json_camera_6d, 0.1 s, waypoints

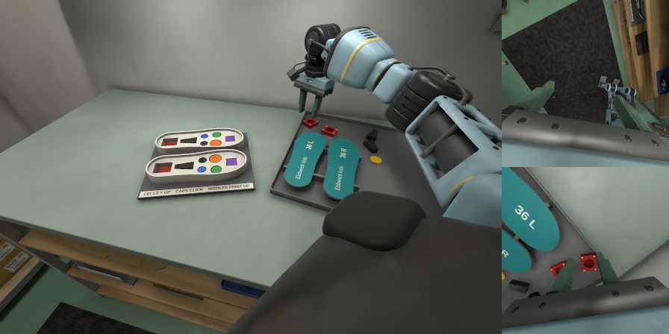R 188 -184 706, -1 73 68, -66 -51 55, 41. L -515 231 -91, 0 72 69, 75 -46 48, 110. Base. Head -41 44. Camera 424, 0 -72 -69
{"right": {"position": [0.188, -0.184, 0.706], "rotation": [-0.750, 0.449, -0.486, -0.662, -0.514, 0.545], "gripper": 0.041}, "left": {"position": [-0.515, 0.231, -0.091], "rotation": [-0.663, -0.518, 0.540, 0.748, -0.458, 0.480], "gripper": 0.110}, "base": [0.000, 0.000, 0.000], "head": [-0.724, 0.762]}

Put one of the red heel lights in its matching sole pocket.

{"right": {"position": [0.202, -0.192, 0.715], "rotation": [-0.778, 0.431, -0.458, -0.628, -0.535, 0.565], "gripper": 0.041}, "left": {"position": [-0.515, 0.231, -0.091], "rotation": [-0.663, -0.518, 0.540, 0.748, -0.458, 0.480], "gripper": 0.110}, "base": [0.000, 0.000, 0.001], "head": [-0.712, 0.761]}
